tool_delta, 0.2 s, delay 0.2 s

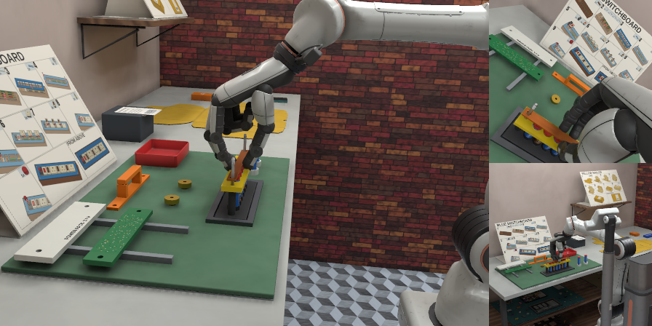R 2 273 882, 0 100 0, -99 0 12, 12, tips 22 51 176, 33 84 178, 9 84 177, -14 57 87, -30 57 78. Base. Camera 368, 1 30 95, 100 -4 0

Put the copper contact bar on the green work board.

R499500488500500500488t501507498i499496498m500496498r500502494l500502496
